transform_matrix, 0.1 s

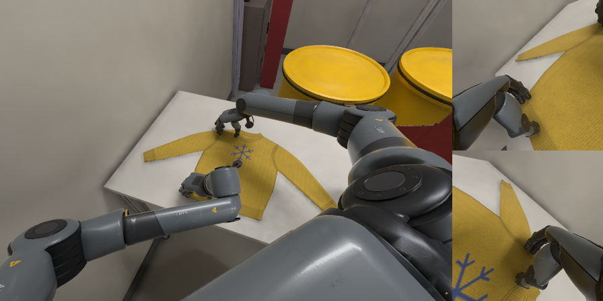R 627 -324 17, 1 0 -100, 75 67 1, 52, tips 17 12 123, 27 81 125, 6 80 124, -16 81 121. L 427 -105 17, 0 0 -100, -83 -56 0, 51, tips 17 -13 124, 27 -81 125, 6 -81 124, -16 -81 121. Base. Head -29 53. Camera 114 -35 660, 53 -29 -79, -48 -88 0
right matrix: -0.666 0.746 0.011 0.627 0.746 0.666 -0.001 -0.324 -0.009 0.008 -1.000 0.017; gripper: 0.052; thumb: 0.017 0.012 0.123; index: 0.027 0.081 0.125; middle: 0.006 0.080 0.124; ring: -0.016 0.081 0.121
left matrix: 0.564 -0.826 0.002 0.427 -0.826 -0.564 -0.002 -0.105 0.003 0.000 -1.000 0.017; gripper: 0.051; thumb: 0.017 -0.013 0.124; index: 0.027 -0.081 0.125; middle: 0.006 -0.081 0.124; ring: -0.016 -0.081 0.121
base: 0.000 0.000 0.000
head: -0.498 0.920

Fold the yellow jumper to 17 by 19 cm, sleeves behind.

right matrix: -0.666 0.746 0.009 0.626 0.746 0.666 0.000 -0.325 -0.006 0.007 -1.000 0.013; gripper: 0.035; thumb: 0.018 0.028 0.121; index: 0.026 0.073 0.124; middle: 0.006 0.076 0.123; ring: -0.015 0.075 0.121
left matrix: 0.564 -0.826 -0.003 0.427 -0.826 -0.564 -0.001 -0.105 -0.001 0.003 -1.000 0.013; gripper: 0.035; thumb: 0.018 -0.028 0.122; index: 0.026 -0.073 0.124; middle: 0.006 -0.077 0.123; ring: -0.015 -0.075 0.121
